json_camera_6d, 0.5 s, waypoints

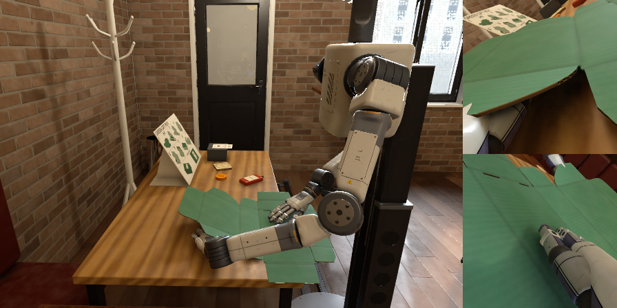R 241 282 1182, -21 96 21, -85 -7 -53, 33, tips 56 104 74, 27 145 94, 4 157 97, -18 147 95, -40 122 87. L -63 338 997, -10 77 63, 26 63 -73, 29, tips 55 -104 75, 27 -143 97, 5 -153 102, -17 -145 97, -39 -121 88. Base. Camera 1413, 0 -95 -33
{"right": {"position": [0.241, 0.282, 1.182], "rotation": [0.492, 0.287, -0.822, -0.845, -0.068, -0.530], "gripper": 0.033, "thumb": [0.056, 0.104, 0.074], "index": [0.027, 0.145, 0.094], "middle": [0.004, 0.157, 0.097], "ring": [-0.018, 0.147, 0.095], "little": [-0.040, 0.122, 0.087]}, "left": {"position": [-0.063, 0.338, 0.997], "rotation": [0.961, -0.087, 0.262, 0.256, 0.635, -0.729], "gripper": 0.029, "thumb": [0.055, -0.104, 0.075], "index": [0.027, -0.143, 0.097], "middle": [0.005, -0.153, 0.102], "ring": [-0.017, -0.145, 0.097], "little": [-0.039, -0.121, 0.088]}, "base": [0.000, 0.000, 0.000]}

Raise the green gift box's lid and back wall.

{"right": {"position": [0.245, 0.289, 1.187], "rotation": [0.499, 0.281, -0.820, -0.854, 0.000, -0.520], "gripper": 0.016, "thumb": [0.056, 0.103, 0.075], "index": [0.026, 0.138, 0.102], "middle": [0.004, 0.145, 0.111], "ring": [-0.018, 0.140, 0.103], "little": [-0.040, 0.123, 0.085]}, "left": {"position": [-0.012, 0.298, 0.990], "rotation": [0.998, -0.017, 0.056, 0.054, 0.642, -0.765], "gripper": 0.029, "thumb": [0.056, -0.103, 0.075], "index": [0.027, -0.144, 0.096], "middle": [0.005, -0.153, 0.102], "ring": [-0.017, -0.145, 0.097], "little": [-0.040, -0.123, 0.085]}, "base": [0.000, 0.000, 0.000]}
